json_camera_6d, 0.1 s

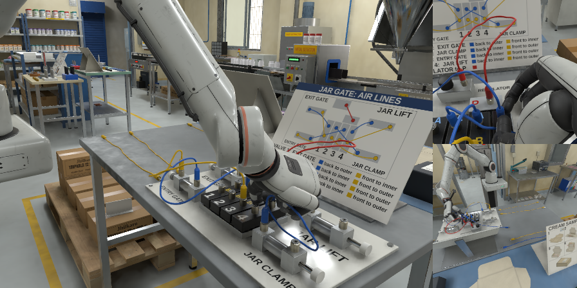R 121 121 735, -14 60 79, 98 -4 21, 0, tips 25 54 154, 27 81 157, 9 64 89, -15 61 79, -32 60 72. Base. Camera 390, 2 -96 -29
{"arm": {"position": [0.121, 0.121, 0.735], "rotation": [-0.159, -0.797, 0.582, 0.977, -0.043, 0.209], "gripper": 0.000, "thumb": [0.025, 0.054, 0.154], "index": [0.027, 0.081, 0.157], "middle": [0.009, 0.064, 0.089], "ring": [-0.015, 0.061, 0.079], "little": [-0.032, 0.060, 0.072]}, "base": [0.000, 0.000, 0.000]}

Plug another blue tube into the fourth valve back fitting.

{"arm": {"position": [0.121, 0.118, 0.735], "rotation": [-0.160, -0.798, 0.581, 0.977, -0.045, 0.208], "gripper": 0.000, "thumb": [0.028, 0.074, 0.142], "index": [0.030, 0.059, 0.143], "middle": [0.009, 0.064, 0.089], "ring": [-0.015, 0.061, 0.079], "little": [-0.031, 0.060, 0.072]}, "base": [0.000, 0.000, 0.000]}
